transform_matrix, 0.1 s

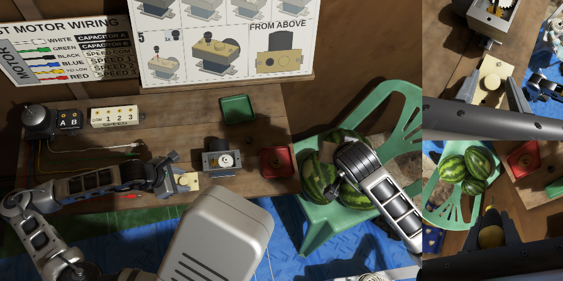R 476 -279 1027, 47 -6 -88, 5 100 -4, 29. L 396 106 812, 28 -50 -82, -87 -49 0, 46. Base. Camera 77 -43 1860, 40 8 -91, 20 -98 0
right matrix: -0.883 0.051 0.466 0.476 0.028 0.998 -0.058 -0.279 -0.468 -0.038 -0.883 1.027; gripper: 0.029
left matrix: 0.399 -0.872 0.285 0.396 -0.713 -0.490 -0.502 0.106 0.577 -0.003 -0.817 0.812; gripper: 0.046
base: 0.000 0.000 0.000

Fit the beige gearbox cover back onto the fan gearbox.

right matrix: -0.883 0.051 0.467 0.476 0.027 0.998 -0.058 -0.279 -0.469 -0.038 -0.883 1.028; gripper: 0.019
left matrix: 0.399 -0.872 0.285 0.395 -0.713 -0.490 -0.501 0.107 0.577 -0.003 -0.817 0.812; gripper: 0.006
